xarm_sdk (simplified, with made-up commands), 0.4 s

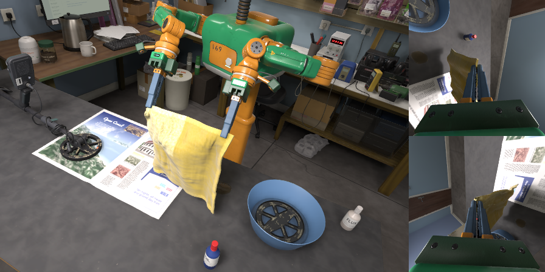R 522 83 321, 58 30 -75, -73 -21 -65, 2. L 445 297 313, 59 24 -77, 72 26 64, 3. Camera 898 605 721, -61 -50 -61, -70 71 11
right.set_servo_cartesian([521.9, 82.8, 321.2, -139.3, 5.9, -69.3])
right.set_gripper_position(26)
left.set_servo_cartesian([445.3, 296.7, 313.3, 140.4, -1.0, 110.9])
left.set_gripper_position(27)

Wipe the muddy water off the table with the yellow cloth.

right.set_servo_cartesian([522.0, 84.7, 320.6, -139.5, 4.9, -67.3])
right.set_gripper_position(0)
left.set_servo_cartesian([446.2, 300.3, 315.7, 139.8, -2.1, 110.4])
left.set_gripper_position(0)
